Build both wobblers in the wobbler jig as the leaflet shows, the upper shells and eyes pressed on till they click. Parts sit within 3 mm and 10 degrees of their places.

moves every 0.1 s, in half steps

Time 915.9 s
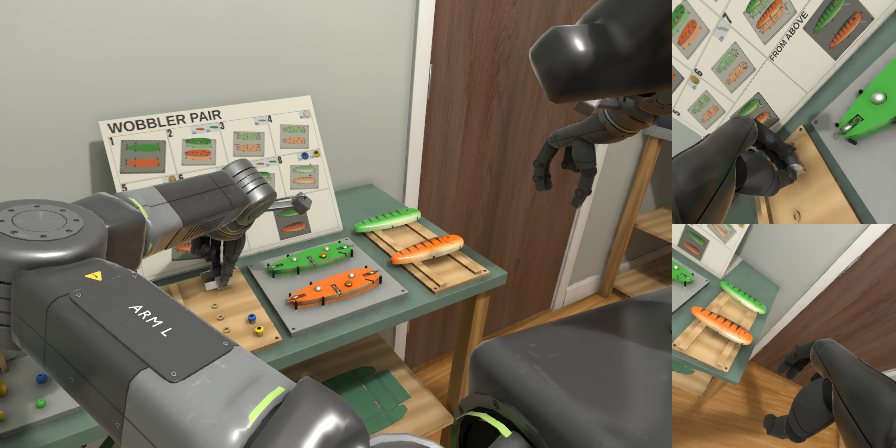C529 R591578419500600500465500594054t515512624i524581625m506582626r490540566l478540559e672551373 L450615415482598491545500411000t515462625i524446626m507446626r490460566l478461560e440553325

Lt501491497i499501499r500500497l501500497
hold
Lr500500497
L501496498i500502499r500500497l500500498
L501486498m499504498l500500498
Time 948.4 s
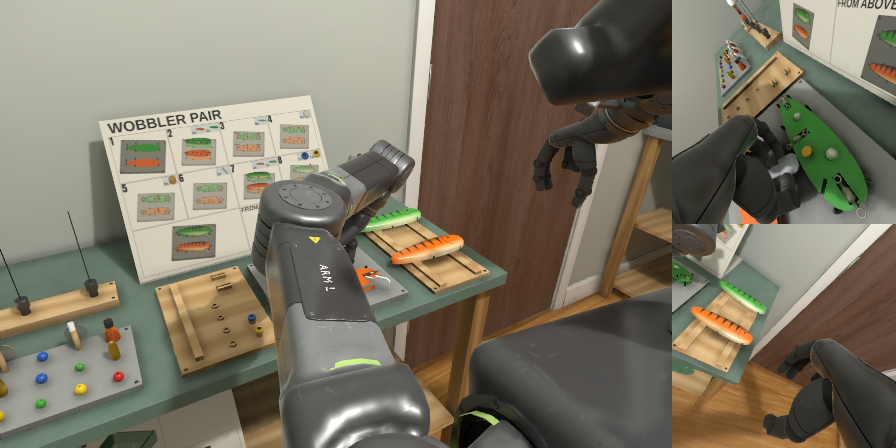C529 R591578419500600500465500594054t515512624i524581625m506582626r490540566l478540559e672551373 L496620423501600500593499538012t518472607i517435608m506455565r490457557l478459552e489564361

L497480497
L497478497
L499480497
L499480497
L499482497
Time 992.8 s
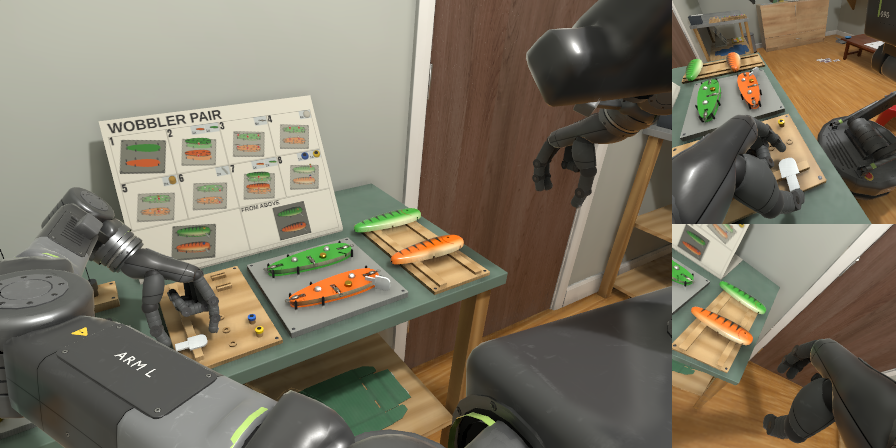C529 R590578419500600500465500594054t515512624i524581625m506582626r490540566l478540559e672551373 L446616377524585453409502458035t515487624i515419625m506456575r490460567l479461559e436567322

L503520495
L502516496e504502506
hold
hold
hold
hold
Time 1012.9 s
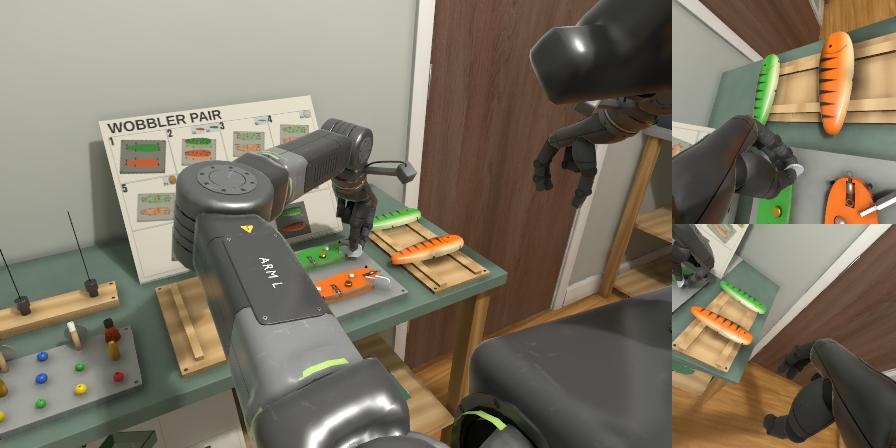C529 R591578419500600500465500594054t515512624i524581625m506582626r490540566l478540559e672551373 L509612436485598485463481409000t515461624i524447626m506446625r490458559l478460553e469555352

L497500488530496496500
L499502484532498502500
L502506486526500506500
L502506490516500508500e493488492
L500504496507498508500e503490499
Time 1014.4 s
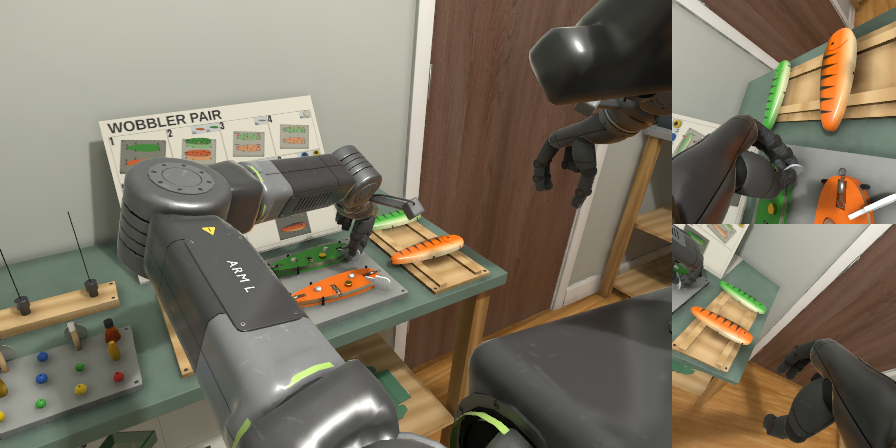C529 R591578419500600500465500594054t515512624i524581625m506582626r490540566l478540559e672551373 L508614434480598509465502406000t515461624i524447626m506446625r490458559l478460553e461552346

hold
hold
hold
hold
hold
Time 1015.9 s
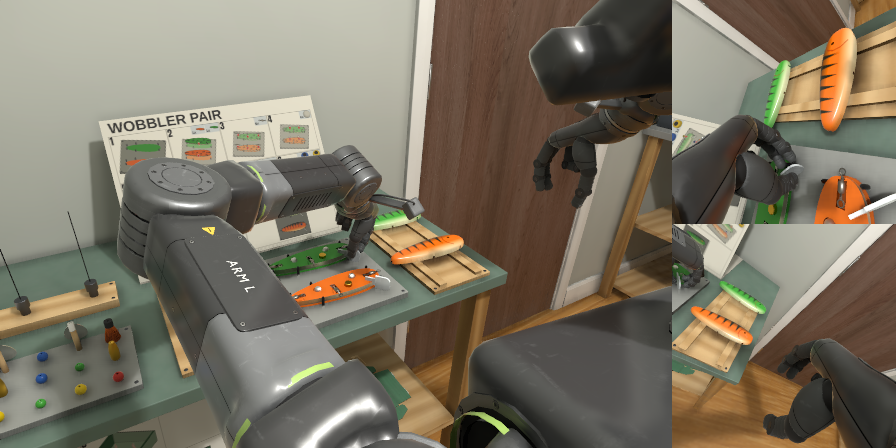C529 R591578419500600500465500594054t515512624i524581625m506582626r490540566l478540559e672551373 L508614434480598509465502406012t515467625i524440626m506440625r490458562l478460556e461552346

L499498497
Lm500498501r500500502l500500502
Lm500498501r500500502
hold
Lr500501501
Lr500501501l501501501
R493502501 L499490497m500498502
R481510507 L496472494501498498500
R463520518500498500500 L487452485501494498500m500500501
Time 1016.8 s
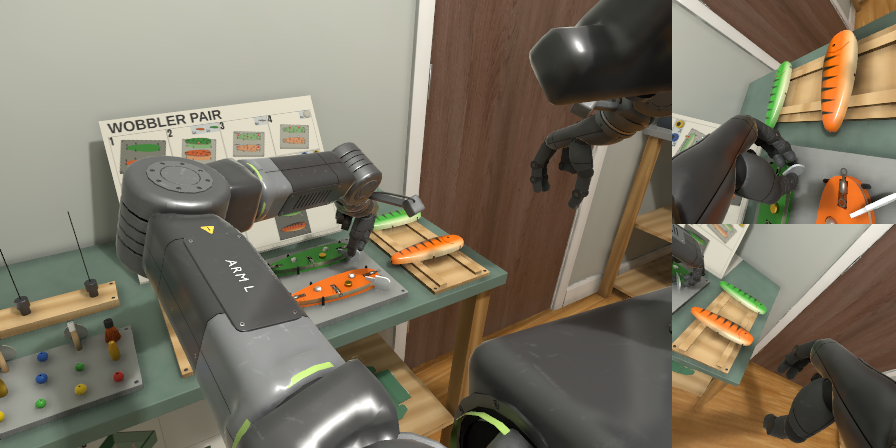C529 R589579420500600499465501594054t515512624i524581625m506582626r490540566l478540559e671551374 L508612434481598509466502406014t515467625i524439626m506438626r490460566l479461559e460551346

R444532529500496500500 L468434470499488497500m500502499e479460470
R430544536500494500500 L450434450498482495500
R422550541502494501500 L434446434496480494500
R419552542502492501500 L424462425496480494500
R418552544502492501500 L422468422498478495500e440486421
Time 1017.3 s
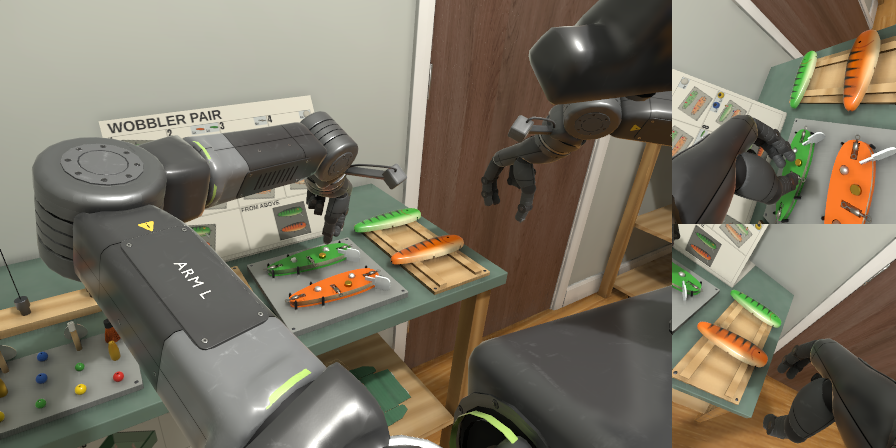C529 R572591430500600499460501592054t515512624i524581625m506582626r490540566l478540559e658550386 L495598421484599505480502402013t515467625i524439626m506440625r490460566l479461559e449543332

R418554544502494501500e426506545 L421470419499478493500e446486417
R420554544502494501500 L421472419497478492500
R423556542502492501500 L421470419496480494500
R435562536502492501500 L421474419496480494500
R452558526 L423472420498480495500e463506408
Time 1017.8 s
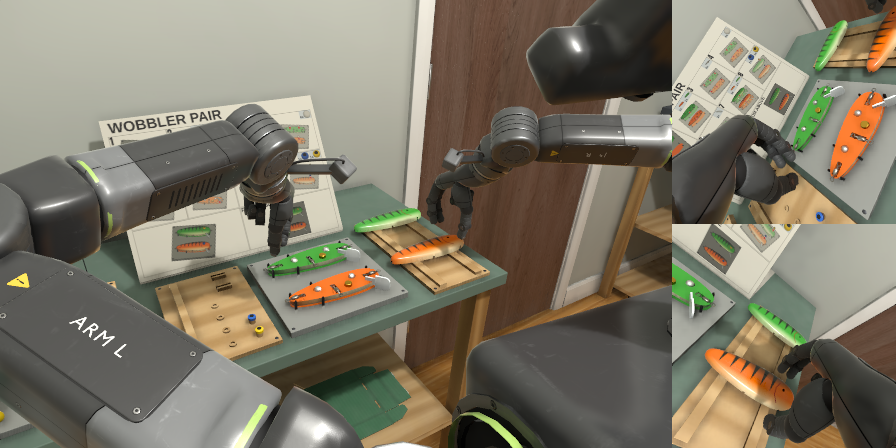C529 R552606441500600499454501589054t515512624i524581625m506582626r490540566l478540559e639554396 L474591400489599502499501400013t515467625i524439626m506440625r490460566l479461559e435543309

R474546514502498501500 L423472420498478495500
R489530506502498501500 L424470421499478493500
R499512502 L424472421499480493500
L424472423498480495500
R503498499 L424472423498480495500
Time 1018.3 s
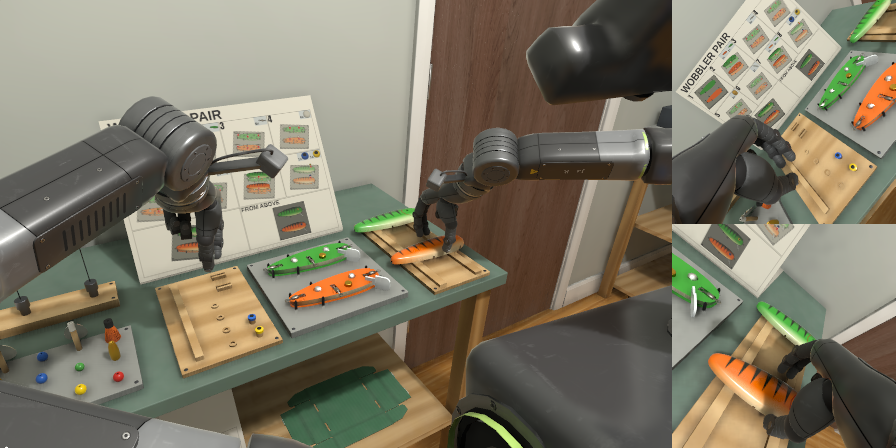C529 R548614443500600500453500588054t515512624i524581625m506582626r490540566l478540559e635557398 L454584380495600500518501402013t515467625i524439626m506440625r490460566l479461559e428549285

L424472423501478494500
L429472425501480494500
L438476434500484496500
L454482452499488497500
L473488472
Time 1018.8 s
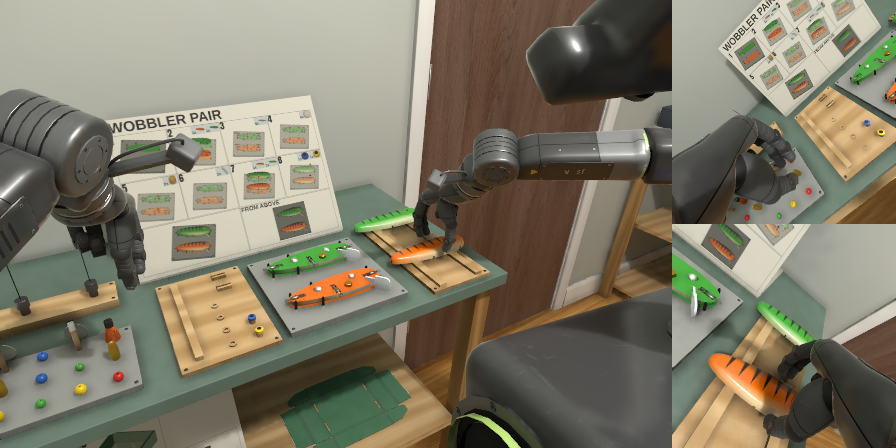C529 R548614443500600500453500588054t515512624i524581625m506582626r490540566l478540559e635558398 L437579362500600500534500406013t515467625i524439626m506440625r490460566l479461559e428558267

L490492489
hold
hold
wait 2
L504498500
L506496501
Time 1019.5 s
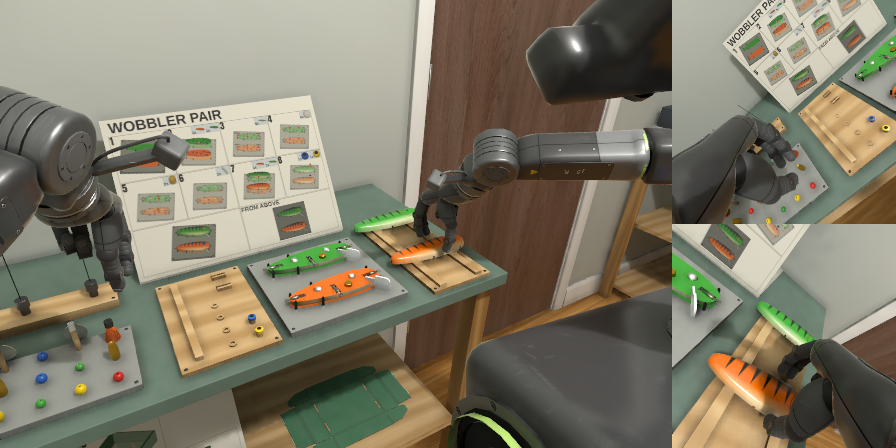C529 R548614443500600500453500588054t515512624i524581625m506582626r490540566l478540559e635558398 L435578361500600500535500406013t515467625i524439626m506440625r490460566l479461559e428558267

hold
hold
hold
R503508499
R503520499
R503524497
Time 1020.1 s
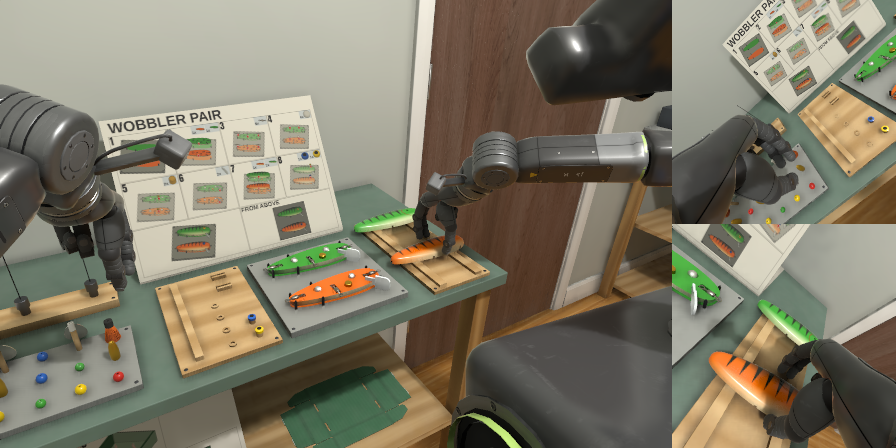C529 R548616443500600500453500588054t515512624i524581625m506582626r490540566l478540559e635559398 L436578361500600500535500406013t515467625i524439626m506440625r490460566l479461559e428558267

R501516498
R503508499
hold
hold
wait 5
Rt500505500i500495500m500495500
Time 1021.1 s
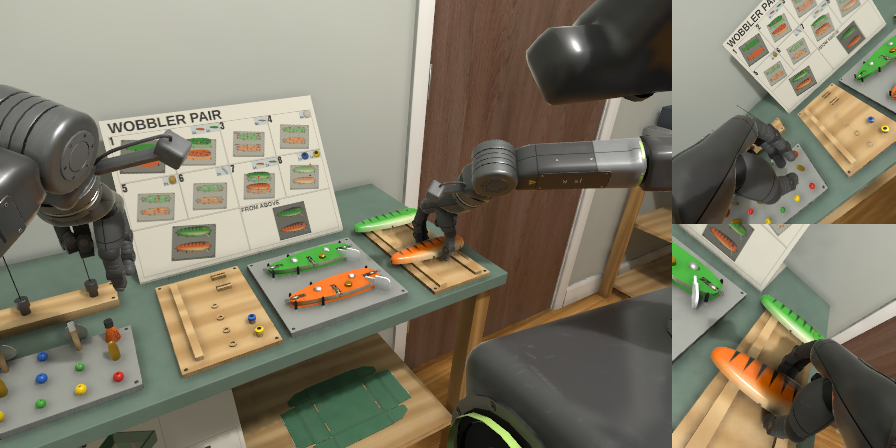C529 R548618443500600500453500588054t515512624i524581625m506582626r490540566l478540559e635560398 L436578361500600500535500406013t515467625i524439626m506440625r490460566l479461559e428558267

hold
Rt500505500i500495500m500494500
Rt500501500i500499500m500499500
R503498499t500507500i500497500m500497499r500500499
Rt501513498i499495499m500495498r500500497l501500498
Rt501516498i499493499m500493498
Rr500500497l501501497
Rt501515498i499492499m500492498r500500497
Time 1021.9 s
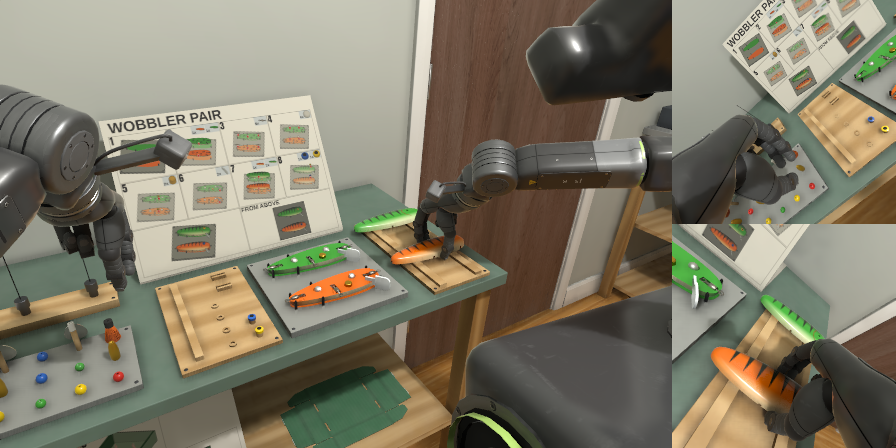C529 R548618443500600500453500588047t515516624i524577625m506578625r490540562l479540557e635560398 L436578361500600500535500406013t515467625i524439626m506440625r490460566l479461559e428558267

Rl500500498
Rr500500497l500500498
hold
Ri500492499r500500497l500501498
R503496499
R503486499r500501498l500501498
R501472498
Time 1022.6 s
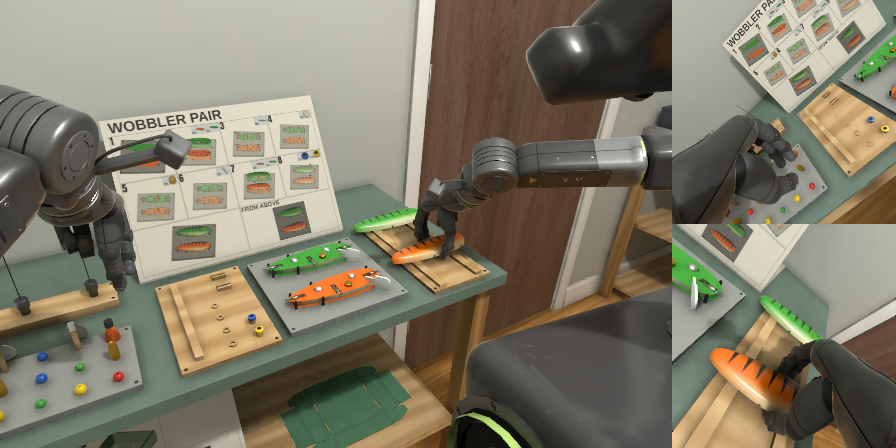C529 R548618443500600500453500588046t515516625i524577625m507577625r491540558l479541553e635559398 L436578361500600500535500406013t515467625i524439626m506440625r490460566l479461559e428558267

R493454492
R481444484r499501499l500500498
R455448468
R434466452499500502500e446472508
R420482441r500502499
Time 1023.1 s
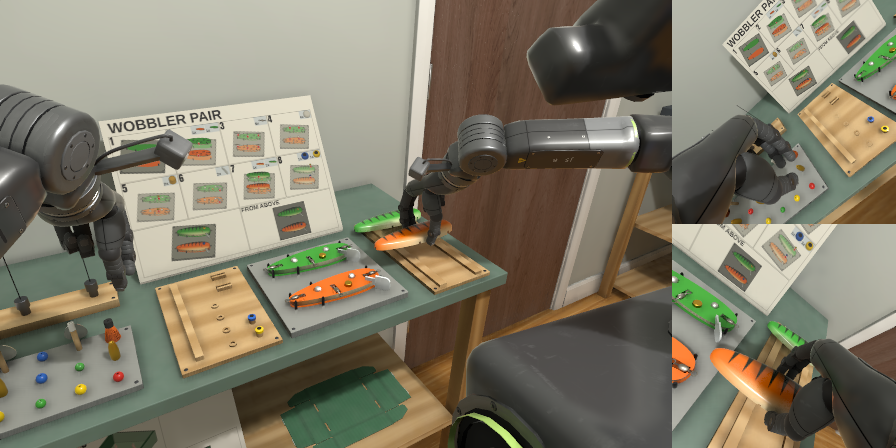C529 R537606436499600500453500588046t515516625i524577625m507577625r490542556l478541551e629553399 L436578361500600500535500406013t515467625i524439626m506440625r490460566l479461559e428558267

R418492440499498502500
R418496440
R418498440
R418500440499500502500
R420502441
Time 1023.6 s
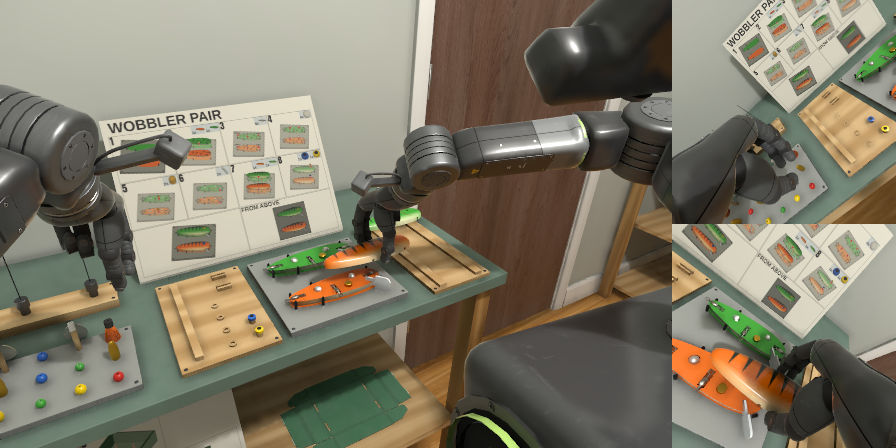C529 R515606420499600499453500588046t515516625i524577625m507577625r490543556l478541550e609551400 L435578361500600500535500406013t515467625i524439626m506440625r490460566l479461559e428558267

R424506445499500502500
R434514452
R460522468
R483526485
R497516497
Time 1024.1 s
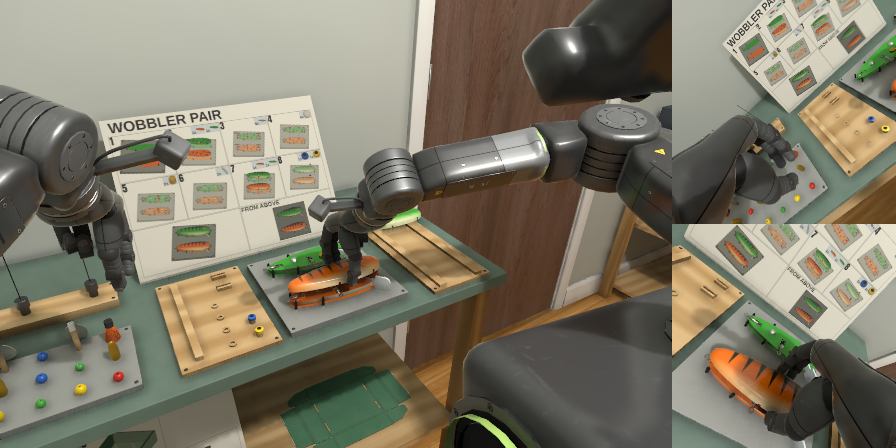C529 R502611412498600499452500588046t515516625i524577625m507577625r490543556l478541550e595553399 L435578361500600500535500406013t515467625i524439626m506440625r490460566l479461559e428558267

hold
hold
hold
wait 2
R504504500497500503500
R504510500
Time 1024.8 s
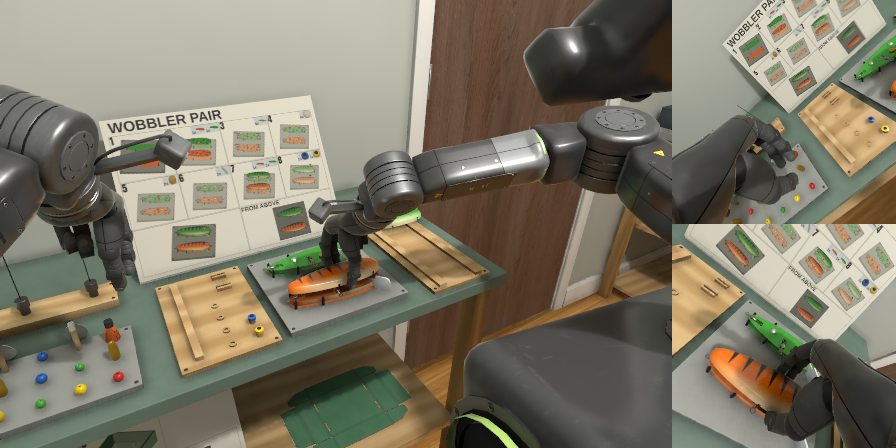C529 R502612412498600498452501588046t515516625i524577625m507577625r490543556l478541550e595554399 L435578361500600500535500406013t515467625i524439626m506440625r490460566l479461559e428558267

R503508499498500504500
R503504499
hold
R504500502
R503500503
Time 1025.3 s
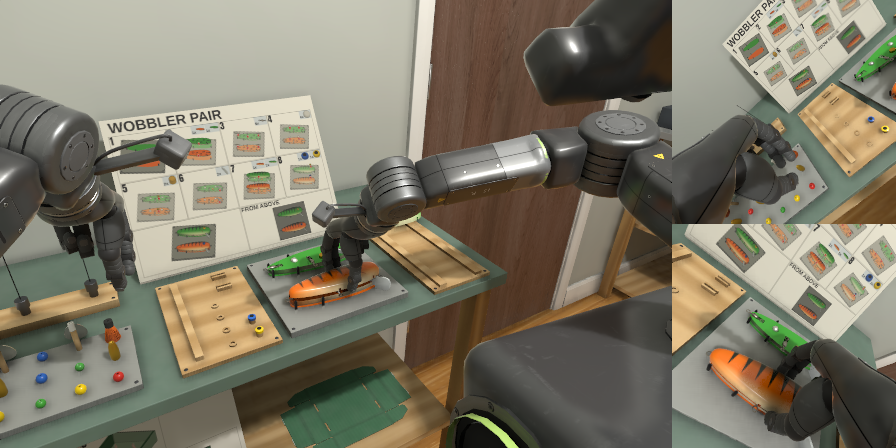C529 R503614412496600497452501588046t515516625i524577625m507577625r490543556l478541550e596555400 L436578361500600500535500406013t515467625i524439626m506440625r490460566l479461559e428558267

hold
R504500502
hold
R503500499501500498500
R502500496502500496500
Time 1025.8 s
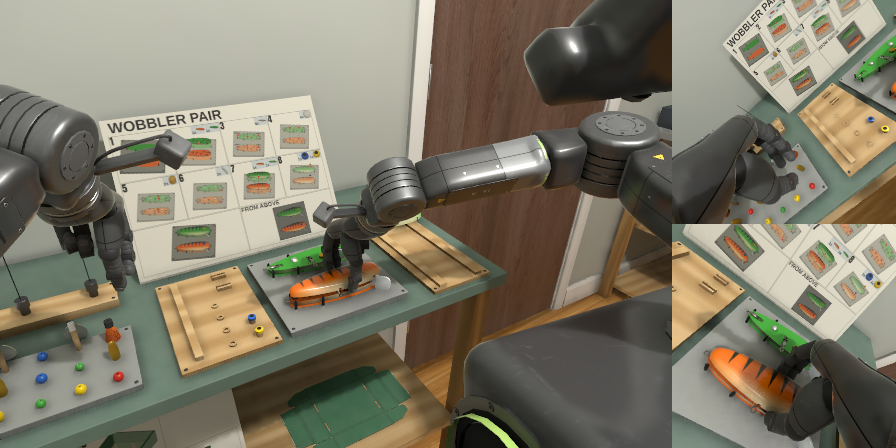C529 R503614412496600497452501588046t515515625i524577625m507577625r490543556l478541550e596555400 L436578361500600500535500406013t515467625i524439626m506440625r490460566l479461559e428558267

R500500496502500496500
R501500498
R503500499
R503500499500502500500
hold
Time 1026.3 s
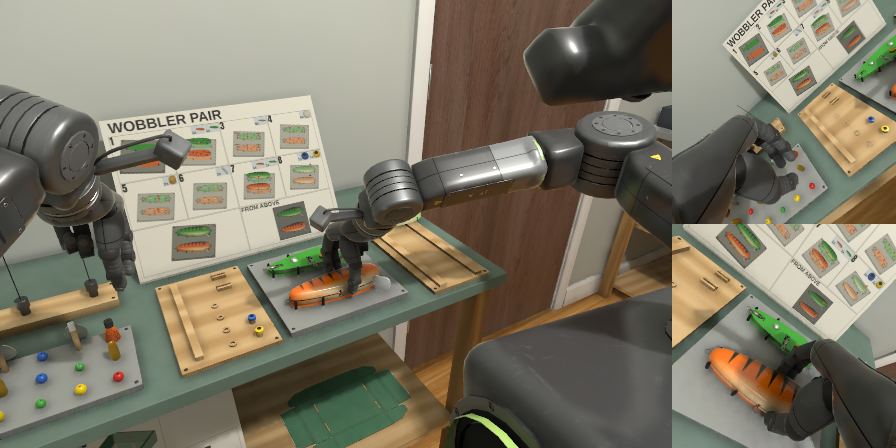C529 R503615412498600498453501588046t515515625i524577625m507577625r490543556l478541550e594555399 L436578361500600500535500406013t515467625i524439626m506440625r490460566l479461559e428558267

hold
R503498499
hold
hold
Rt501508499i499496500m500496500
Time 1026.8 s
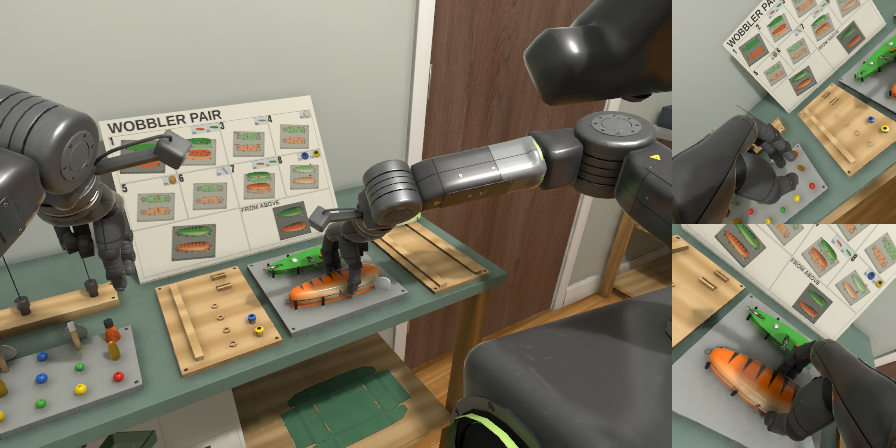C529 R503615412498600498453501588046t515515625i524577625m507577625r490543556l478541550e594555399 L436578361500600500535500406013t515467625i524439626m506440625r490460566l479461559e428558267

Rt499500500i500499500m500499500
Rt500499500i500501500m500501500
Rt500498500i500502500m500502500
Rt500498500i500503500m500503500
Rt500498500i500503500m500503500
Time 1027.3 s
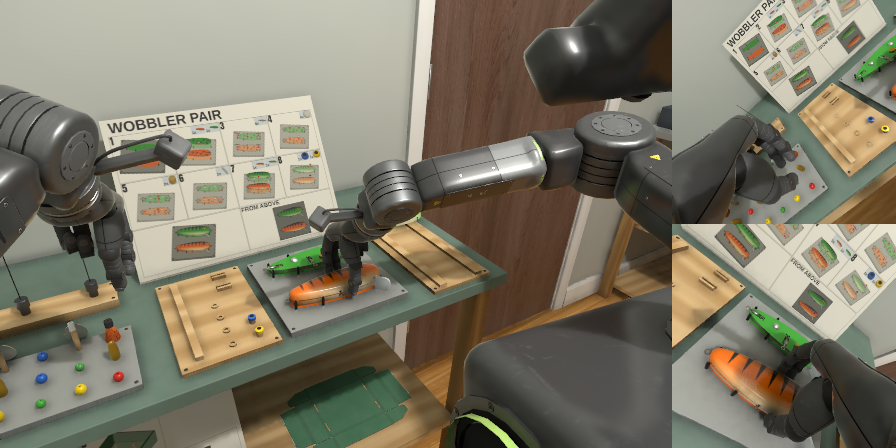C529 R503615412499600498453501588051t515513625i524579626m507579625r490543556l478541550e594555399 L436578361500600500535500406013t515467625i524439626m506440625r490460566l479461559e428558267

Rt500498500
Rt500499500i500502500r500498504l501498502
R503492499l500498505
R503480497503500499500r500498507l500499504
R503470497r500500504l500499506
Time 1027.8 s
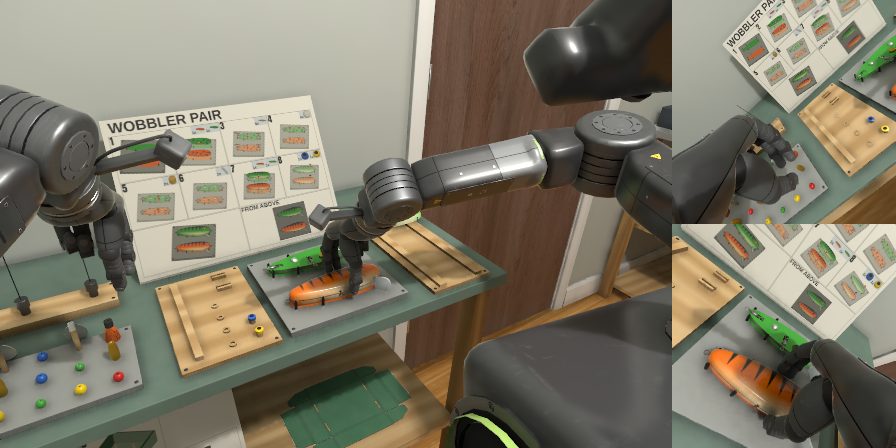C529 R503614412499600498453501588055t515511625i524582626m507582625r490541560l478539554e594555399 L436578361500600500535500406013t515467625i524439626m506440625r490460566l479461559e428558267

R501466498502500496500r500500504
R501472498501500498500r500500502l501500504
R501484498r500500502l501500502
Rr500500502
hold
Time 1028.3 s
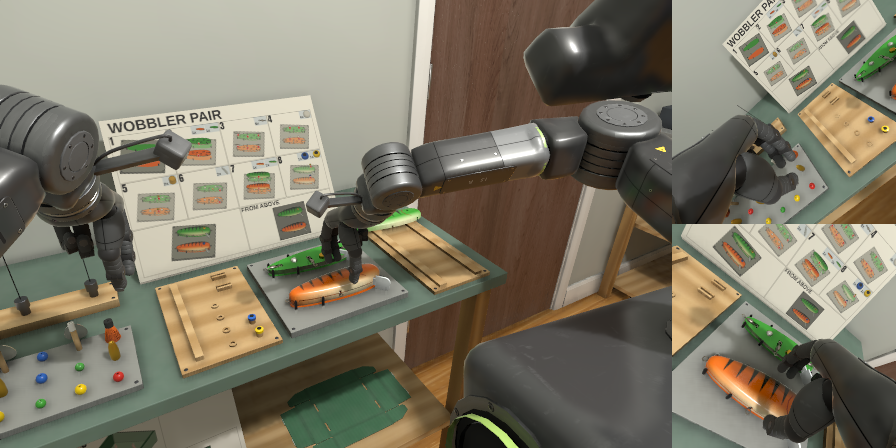C529 R503609412500600499453500588055t515511625i524582626m507582625r490541565l479539559e594552398 L436578361500600500535500406013t515467625i524439626m506440625r490460566l479461559e428558267

Rt500501500r500499501
Rt500503500i500497500m500497500
R496498494t500508500i500491500m500491500
R491498491t500512500i500488500m500488500
Rt500512500i500487500m500488500
Rt500511500i500487500m500488500
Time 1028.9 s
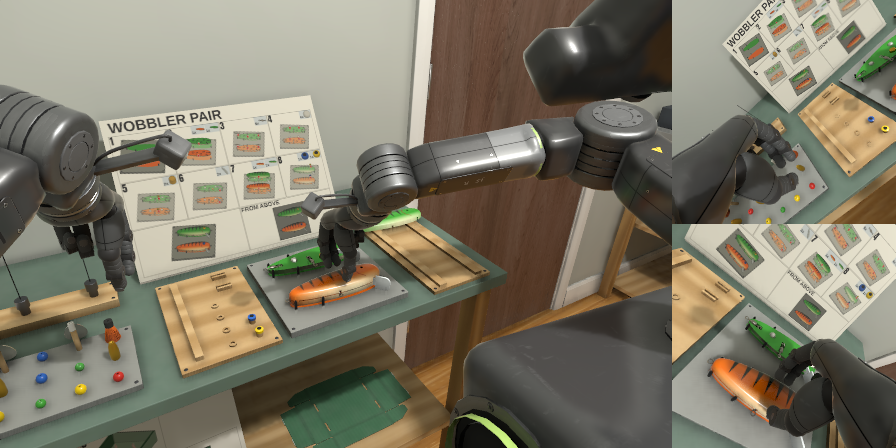C529 R501609411500600499453500588030t515523625i524568626m507569625r490540566l479539559e592552398 L435578361500600500535500406013t515467625i524439626m506440625r490460566l479461559e428558267

R503498499t500511500i500488500m500488500
Rt500511500i499493500m500494500
Rt500504500i499495500m499495500
Rt500504500
R503498499t500504499i500496499m500496499
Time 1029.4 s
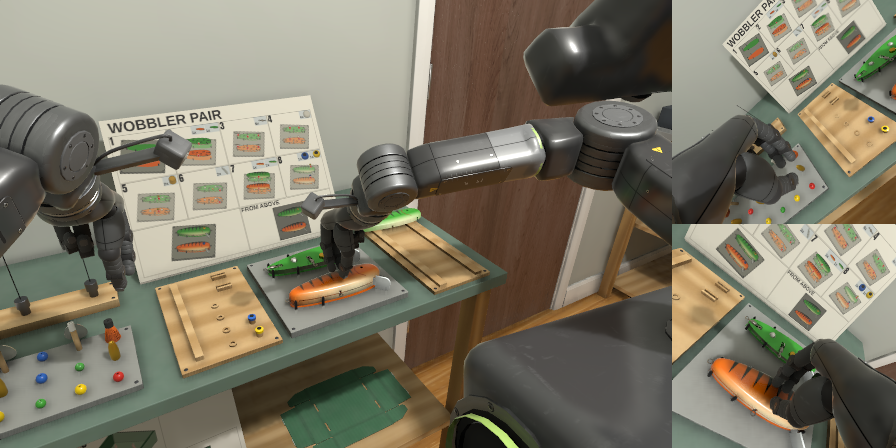C529 R501609411500600499453500588009t515534625i523558626m506558626r490540566l479539559e592552398 L436578361500600500535500406013t515467625i524439626m506440625r490460566l479461559e428558267

Rt500503500i500500499m500499500
hold
hold
R503504499
R503510499
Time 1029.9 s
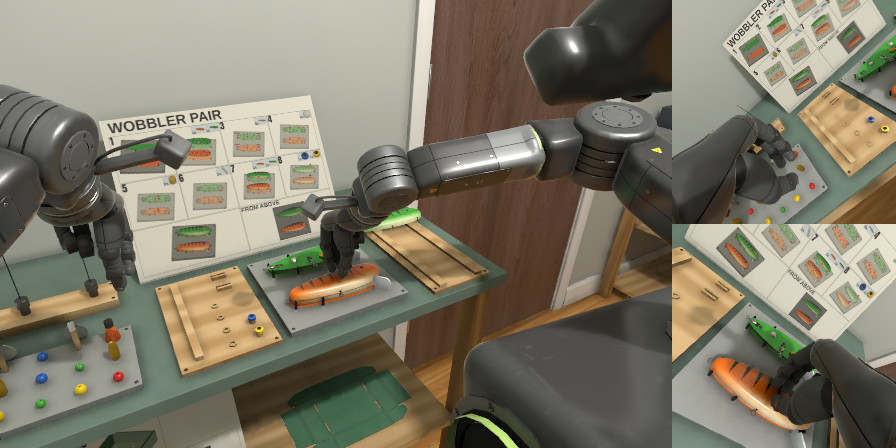C529 R501610411500600499453501588007t515536625i523558625m506558626r490540566l479539559e592552398 L436578361500600500535500406013t515467625i524439626m506440625r490460566l479461559e428558267

R503514499
R503516499
R503520499
R503528499501500498500t500499500
R502534501
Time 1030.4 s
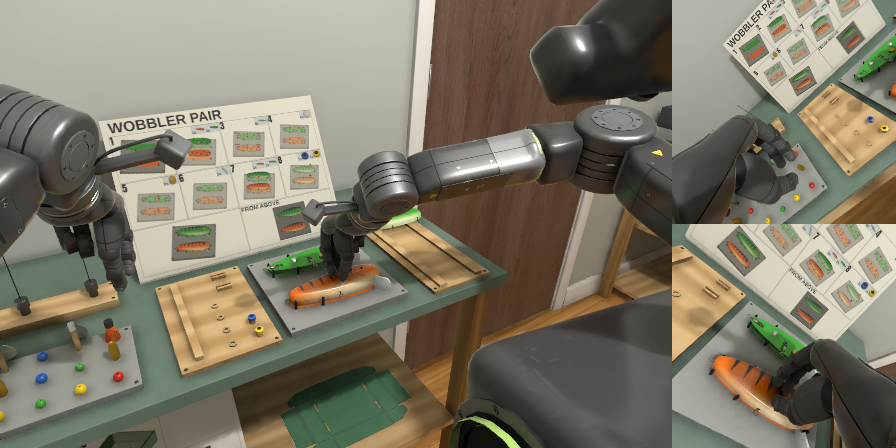C529 R501611411499600500453500588006t515536625i523558625m506558625r490540566l479539559e592553398 L436578361500600500535500406013t515467625i524439626m506440625r490460566l479461559e428558267

R504538502t501499500
R504538500
R504536500
R504526500m501501500
R504516500
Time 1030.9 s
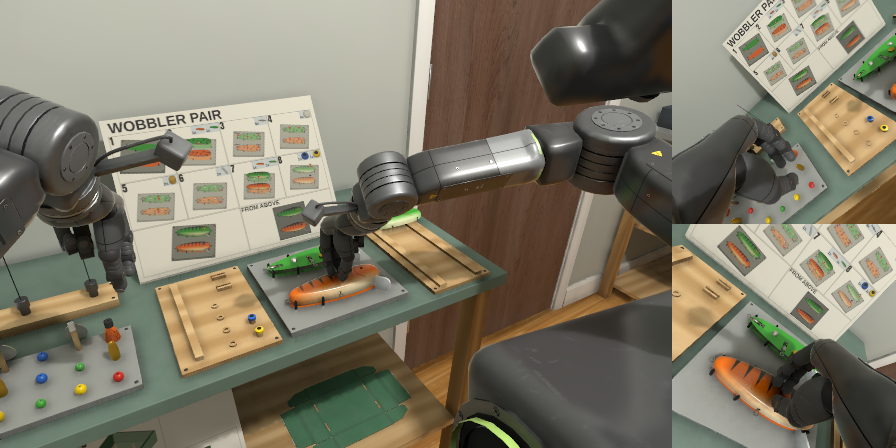C529 R501611411500600500453500588007t514536624i523558625m506557625r490540566l479539559e592553398 L436578361500600500535500406013t515467625i524439626m506440625r490460566l479461559e428558267

R504506500t501503499m500499499
R504496500t501507498i500497499m499497499r500500498l500501498
R504488500t502512496i499495498m499494498r500500497l500500497
R503484499t501512496l501500497
R503486497t499494502i500502501m500503501r500500502l500500502
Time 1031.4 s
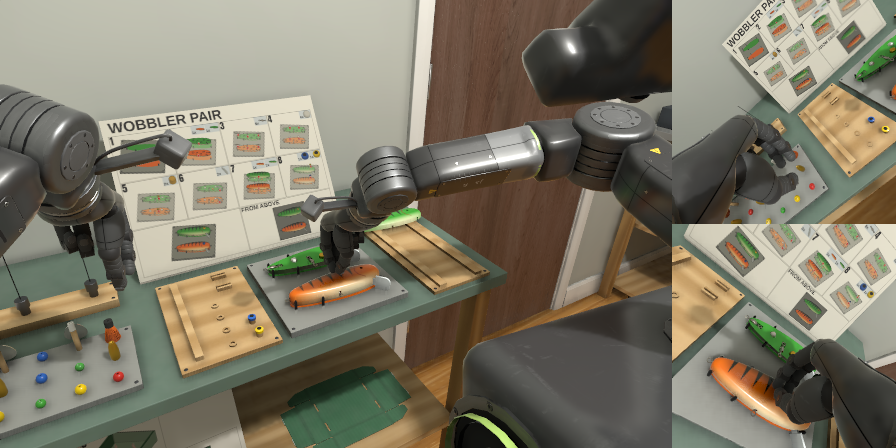C529 R501609411500600500453500588000t516545621i523555624m506553623r490540563l479539557e592552398 L436578361500600500535500406013t515467625i524439626m506440625r490460566l479461559e428558267

R503492497t499491503r500500502l500500502
hold
Rr500500501l500500501
hold
R505494504t500494500i500506500m500506500
R509482513t500488500i500512500m500512500
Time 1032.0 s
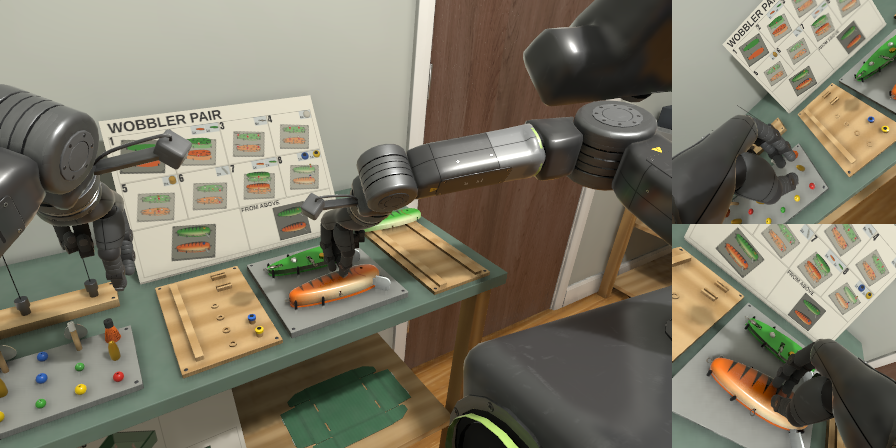C529 R501609411500600500453500588009t515535624i523559625m506559625r490540566l479539559e592552398 L435578361500600500535500406013t515467625i524439626m506440625r490460566l479461559e428558267

R521478536t500484500i500516500m500517500
R534484564t500482500i500518501m500518501
R542492586t500486500m500513501
R548496597i500508500 L503498499
R549498598
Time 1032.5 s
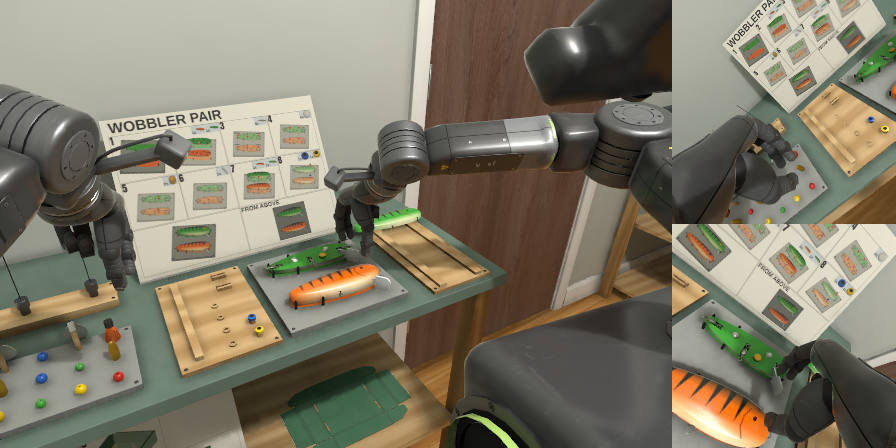C529 R510606429500600500453500588052t515513624i523580626m506580626r490540566l479539560e601552400 L436578361500600500535500406013t515467625i524439626m506440625r490460566l479461559e428558267

R550498596
R550498596
R549500598
R549500598
R548500600
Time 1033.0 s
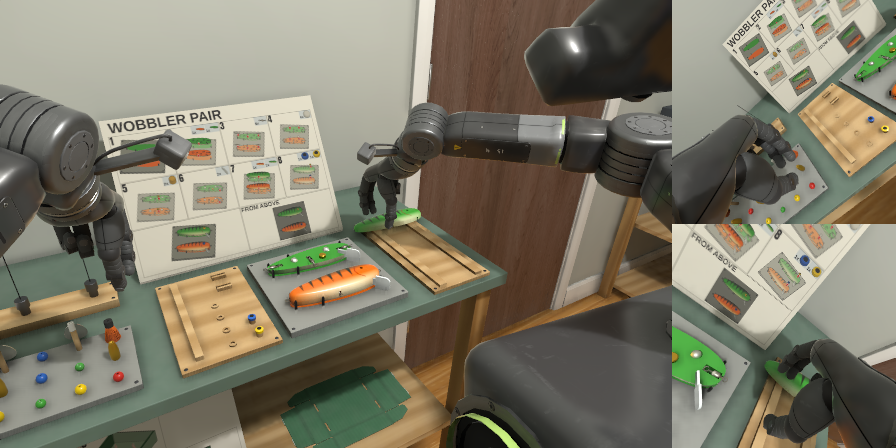C529 R522606455500600500453501588054t515512624i523581625m506581626r490540566l479539560e607557401 L436578361500600500535500406013t515467625i524439626m506440625r490460566l479461559e428558267

R547508594
R545520587
R533530562
R520536533
R507528510
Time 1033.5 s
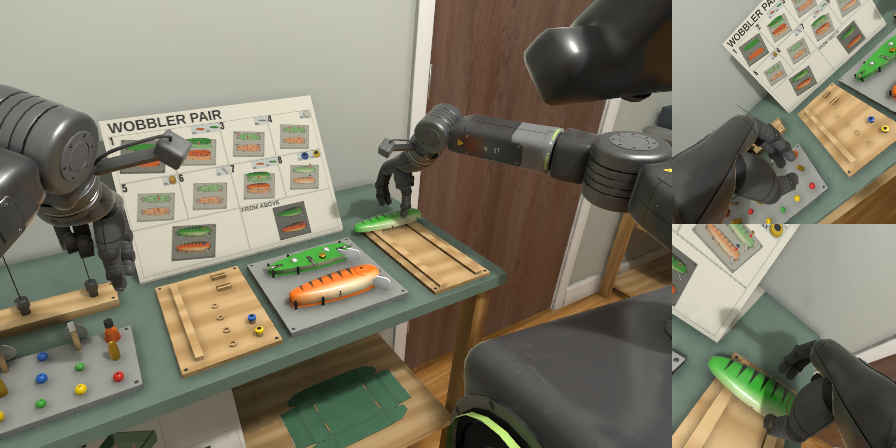C529 R531612474500600499453501588054t515512624i523582625m506581626r490540566l479539560e603563402 L435578361500600500535500406013t515467625i524439626m506440625r490460566l479461559e428558267

R503512499
hold
hold
R503498499
R503500499
R501508498
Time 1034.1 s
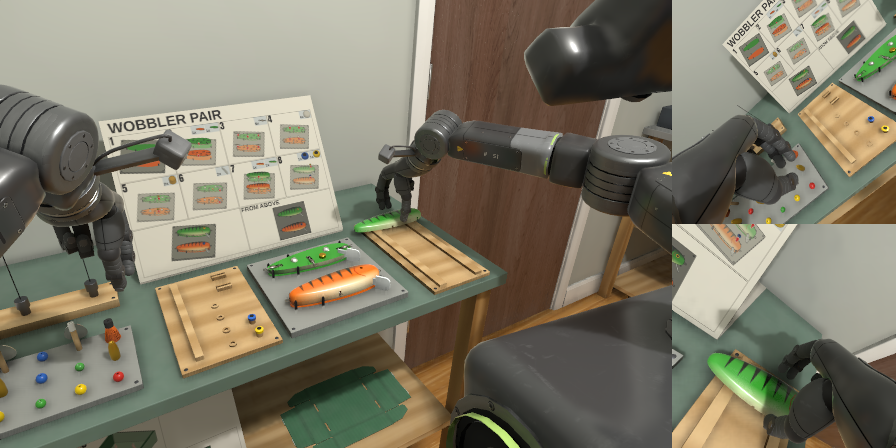C529 R531614474500600500453500588054t515512624i523582625m506581626r490540566l479539560e604564402 L435578361500600500535500406013t515467625i524439626m506440625r490460566l479461559e428558267

R501518498
R503520499
R503516499
R503508497
hold
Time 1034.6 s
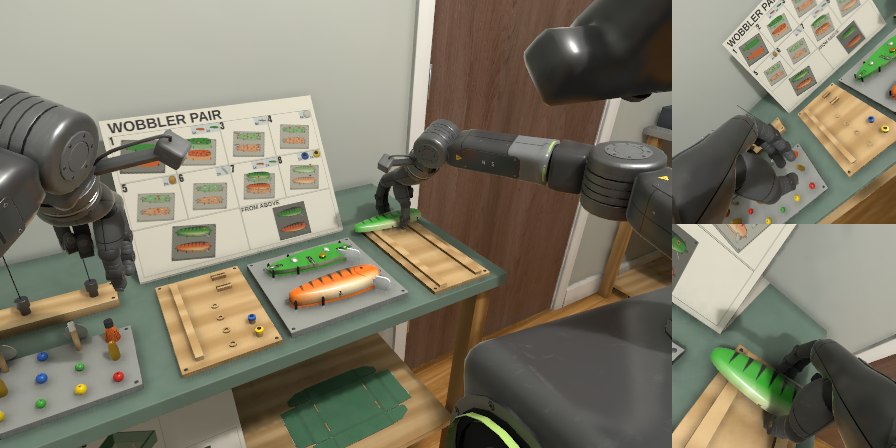C529 R531618474500600500453500588054t515512624i523582625m506581626r490540566l479539560e604566402 L435578361500600500535500406013t515467625i524439626m506440625r490460566l479461559e428558267

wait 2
Rt500506500i500495500m500495500
hold
Rt500506500i500495500m500495500
Rt500501500i501500500m500499500
Rt501506499i500498500m500497499r500500499l500500499
